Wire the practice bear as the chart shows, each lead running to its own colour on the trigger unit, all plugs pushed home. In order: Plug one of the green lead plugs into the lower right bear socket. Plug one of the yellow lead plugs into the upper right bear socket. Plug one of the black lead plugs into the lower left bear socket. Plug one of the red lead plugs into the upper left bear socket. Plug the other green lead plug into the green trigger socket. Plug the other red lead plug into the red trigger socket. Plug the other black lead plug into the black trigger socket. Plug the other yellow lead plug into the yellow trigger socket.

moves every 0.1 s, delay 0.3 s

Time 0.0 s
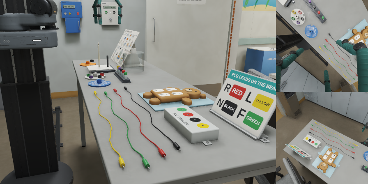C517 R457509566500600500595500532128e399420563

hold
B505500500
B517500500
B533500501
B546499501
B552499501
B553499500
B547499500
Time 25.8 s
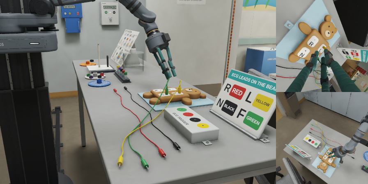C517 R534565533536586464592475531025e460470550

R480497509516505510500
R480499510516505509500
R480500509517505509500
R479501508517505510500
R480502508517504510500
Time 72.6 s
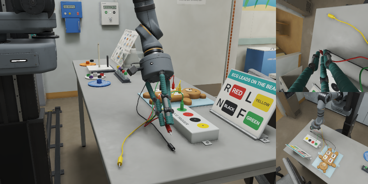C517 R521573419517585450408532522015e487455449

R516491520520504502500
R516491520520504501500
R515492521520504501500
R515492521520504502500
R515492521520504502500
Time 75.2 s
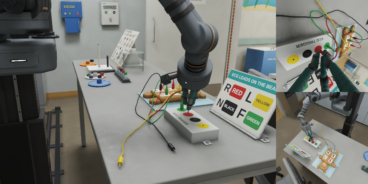C517 R543573455507581559418471550015e496472413

R500505500
R500504501
hold
hold
R499507500499500500500
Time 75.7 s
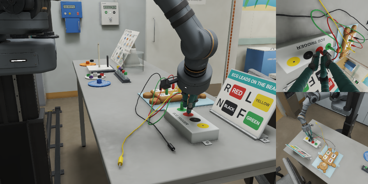C517 R543576455508580559418471550015e497474412

R499512500
R499513500498500500500
R499513500
hold
R499510500
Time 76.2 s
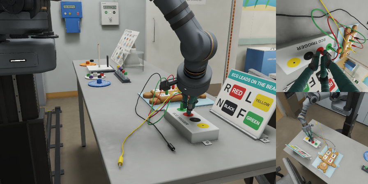C517 R543577455508580560418471550015e497475412

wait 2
R499511500
R499512500
hold
R499511500
R499505500498499501500
R499500501499499501500
R499499501
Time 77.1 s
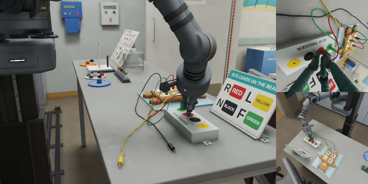C517 R543578455509580560418471550015e497476412

hold
hold
R499499500500500500510
R499499500500500500509
hold
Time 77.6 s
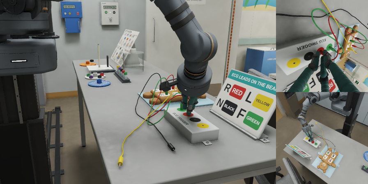C517 R543577455508580559418471550015e497475412

hold
R500494496
R499485489
R497477482499500500500
R495473479497499500500
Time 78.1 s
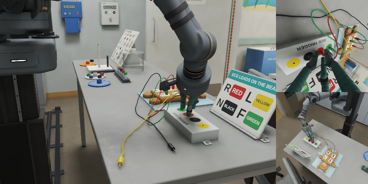C517 R543577455508580559418472550024e497475412

R493476482493498500500
R491483487487497500500
R490490491483496500500
R491493494482496499500
R491496494481496499500
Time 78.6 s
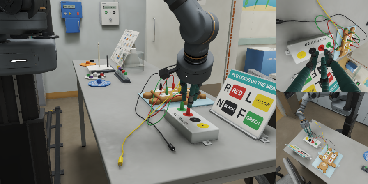C517 R541566446508583555417475551025e493463409

R490498494481496499500e492482531
R491501494481496499500e493486532
R491503495481496499500
R491505494481497499500
R491507493481497499500
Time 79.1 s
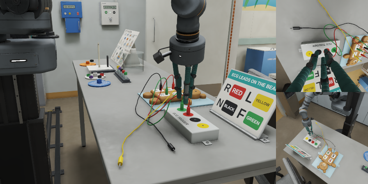C517 R536562442508596526414493550025e487451421

R491507494481496498500
R492507495481496498500
R491508495481496498500
R491509495481496499500
R491510495481497499500
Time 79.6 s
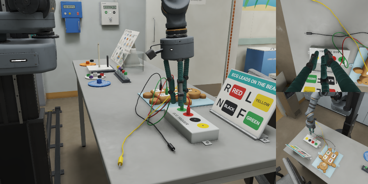C517 R531564439510599494411511544024e484448436

R492510495481497498500
R492511495481496498500
R491513496481496498500
R491515496481496498500
R491516496481496498500
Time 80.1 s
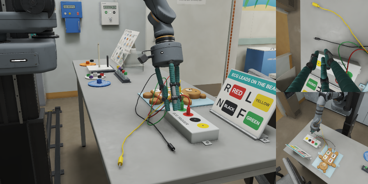C517 R526569436514592463409526531025e484452452

R491517496481496498500
R491518496482496498500
R492518496483496498500
R493515497486497498500
R494510498490498499500
